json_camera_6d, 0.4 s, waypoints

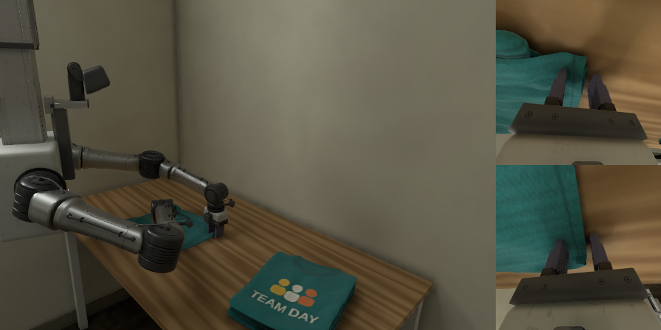R -307 319 1226, -6 94 33, 68 27 -68, 38. L -134 276 1384, -6 95 32, 68 27 -68, 38. Base. Camera 690, 3 -96 -29
{"right": {"position": [-0.307, 0.319, 1.226], "rotation": [0.727, -0.185, 0.661, 0.684, 0.273, -0.677], "gripper": 0.038}, "left": {"position": [-0.134, 0.276, 1.384], "rotation": [0.728, -0.178, 0.662, 0.683, 0.272, -0.678], "gripper": 0.038}, "base": [0.000, 0.000, 0.000]}

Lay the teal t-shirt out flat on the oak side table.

{"right": {"position": [-0.312, 0.318, 1.230], "rotation": [0.728, -0.185, 0.661, 0.684, 0.272, -0.677], "gripper": 0.026}, "left": {"position": [-0.140, 0.276, 1.389], "rotation": [0.728, -0.184, 0.661, 0.684, 0.268, -0.679], "gripper": 0.026}, "base": [0.000, 0.000, 0.000]}
